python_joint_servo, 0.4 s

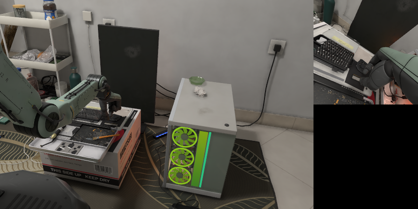R joints -86 22 69 -2 -54 3, 114 651 283, 0 -1 -100, 12 99 -1, 4, tips 20 40 149, 21 73 150, 8 52 89, -14 48 80. Torso joints 191. Camera 532 -326 943, -16 86 -49, 98 21 5
arm.servo_j([-1.497, 0.385, 1.201, -0.034, -0.947, 0.056])
arm.gripper.move(0.004)
arm.move_thumb(0.020, 0.040, 0.149)
arm.move_index(0.021, 0.073, 0.150)
arm.move_middle(0.008, 0.052, 0.089)
arm.move_ring(-0.014, 0.048, 0.080)
torso.move(0.191)

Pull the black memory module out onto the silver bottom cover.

arm.servo_j([-1.496, 0.373, 1.300, -0.031, -1.033, 0.052])
arm.gripper.move(0.016)
arm.move_thumb(0.020, 0.030, 0.149)
arm.move_index(0.020, 0.081, 0.150)
arm.move_middle(0.008, 0.051, 0.089)
